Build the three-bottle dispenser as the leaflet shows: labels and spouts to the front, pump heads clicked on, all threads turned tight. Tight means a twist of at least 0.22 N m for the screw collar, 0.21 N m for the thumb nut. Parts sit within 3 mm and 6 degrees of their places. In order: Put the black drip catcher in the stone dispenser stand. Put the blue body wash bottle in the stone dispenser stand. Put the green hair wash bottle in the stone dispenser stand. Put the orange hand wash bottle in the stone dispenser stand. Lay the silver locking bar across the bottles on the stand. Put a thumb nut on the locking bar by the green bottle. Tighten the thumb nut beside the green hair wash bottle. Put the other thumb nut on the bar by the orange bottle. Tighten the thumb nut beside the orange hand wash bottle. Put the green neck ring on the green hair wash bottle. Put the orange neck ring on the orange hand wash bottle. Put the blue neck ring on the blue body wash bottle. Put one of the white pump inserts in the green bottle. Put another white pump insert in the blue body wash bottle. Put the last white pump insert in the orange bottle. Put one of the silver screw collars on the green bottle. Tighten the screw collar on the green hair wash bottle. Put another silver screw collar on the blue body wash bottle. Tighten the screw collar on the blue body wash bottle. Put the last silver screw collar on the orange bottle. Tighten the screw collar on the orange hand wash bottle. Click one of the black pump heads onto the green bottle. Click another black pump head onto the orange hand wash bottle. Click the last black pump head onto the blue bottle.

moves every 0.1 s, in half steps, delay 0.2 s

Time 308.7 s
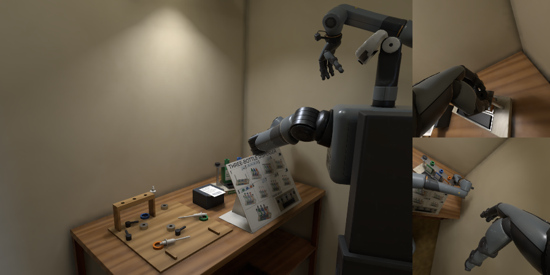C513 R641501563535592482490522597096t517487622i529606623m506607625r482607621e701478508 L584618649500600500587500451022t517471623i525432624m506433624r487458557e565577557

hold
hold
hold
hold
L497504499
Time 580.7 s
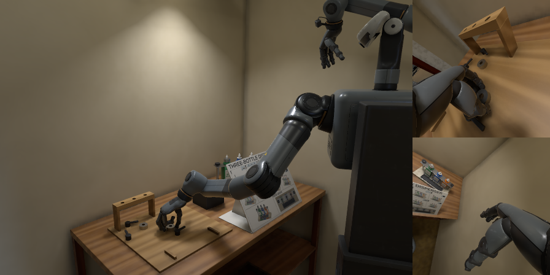C513 R640488563535592482490522597096t517487622i529606623m506607625r482607621e701466508 L466654520500600500597500524035t517478623i526426624m506426624r487460566e548581460

Lt501491498i500506499r500500497
Lt501490498m500505499r500500497
Lr500500497
hold
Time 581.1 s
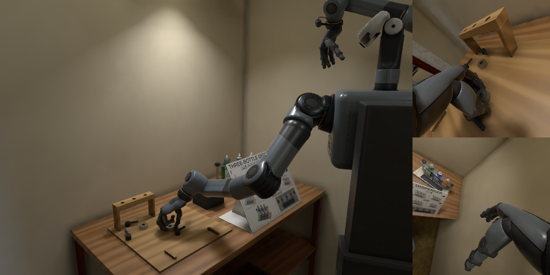C513 R640488563535592482490522597096t517487622i529606623m506607625r482607621e701466508 L467654520500600500597500524029t517474622i526429624m506429624r487460562e548581460

Lt501489498r500499498
Le494494499
L500498500e478478492
Lt502490498r500499499e465460489
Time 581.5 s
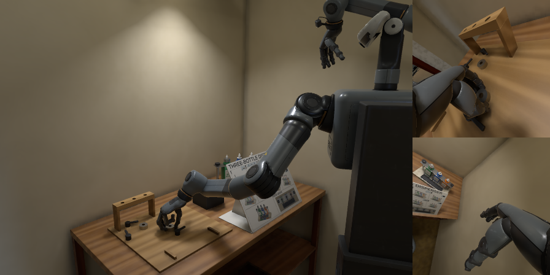C513 R640488563535592482490522597096t517487622i529606623m506607625r482607621e701466508 L467654520500600500597500524029t517474623i526429624m506429624r487460559e548581460

L499498498e461452492
Le463452495
hold
hold
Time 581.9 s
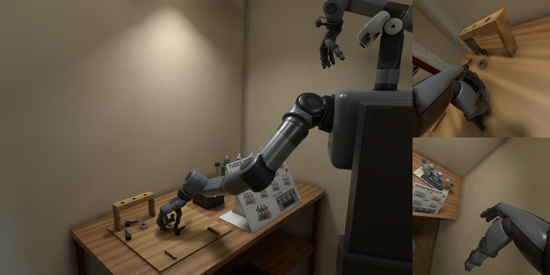C513 R640488563535592482490522597096t517487622i529606623m506607625r482607621e701466508 L467654521500600500597500524029t517474623i526429624m506429624r487458557e542574458

hold
hold
hold
L500498500
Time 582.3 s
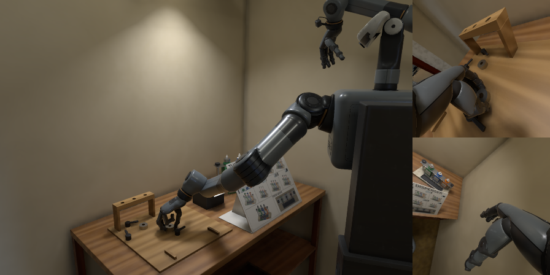C513 R640488563535592482490522597096t517487622i529606623m506607625r482607621e701466508 L467654520500600500597500524029t517474623i526429624m506429624r487458557e539571458

L500492500
L500474500e493482490
L501454502e490472485
L504432514498508501500e498480482
L509420532500516500500e513506487
